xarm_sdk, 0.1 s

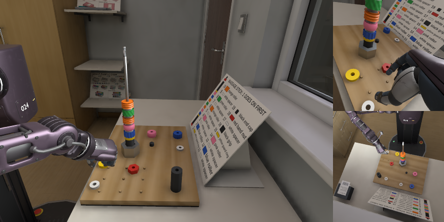R 358 -183 111, -16 36 -92, 92 40 0, 24, tips 13 14 105, 13 64 105, 6 37 62, -8 34 55, -18 33 50. Base. Camera 450 -653 472, 17 90 -41, 98 -17 2
arm.set_servo_cartesian([357.8, -182.7, 111.4, 179.9, -23.2, 113.5])
arm.set_gripper_position(254)
arm.move_thumb(12.6, 13.9, 104.5)
arm.move_index(13.2, 64.4, 105.4)
arm.move_middle(5.5, 36.6, 61.9)
arm.move_ring(-8.5, 34.1, 55.1)
arm.move_little(-18.2, 32.6, 50.5)
base.move(0.0, 0.0, 0.0)

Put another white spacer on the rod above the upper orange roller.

arm.set_servo_cartesian([338.6, -197.3, 78.3, 179.9, -22.8, 114.5])
arm.set_gripper_position(252)
arm.move_thumb(12.0, 14.0, 104.4)
arm.move_index(13.2, 64.5, 105.4)
arm.move_middle(5.6, 36.6, 62.0)
arm.move_little(-18.1, 32.6, 50.6)
